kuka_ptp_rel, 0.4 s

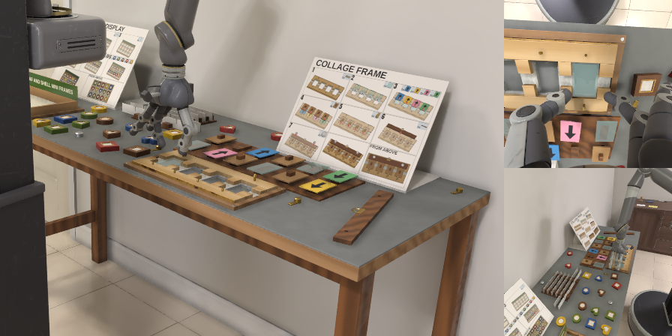R joints 27 57 29 120 -84 29 -21, 485 3 59, 0 0 -100, 19 98 0, 58, tips 0 -42 176, 30 122 160, 0 40 178, -30 124 158. Torso joints 923. Base. Camera -802 -980 539, 82 47 -32, 51 -86 6

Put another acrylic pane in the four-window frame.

PTP_REL {A1 -1.43, A2 6.02, A3 5.77, A4 -16.80, A5 9.43, A6 12.25, A7 -18.90}
GRIP(58.8)
SET_ring({ring_x 0.0, ring_y -1.1, ring_z 0.3})
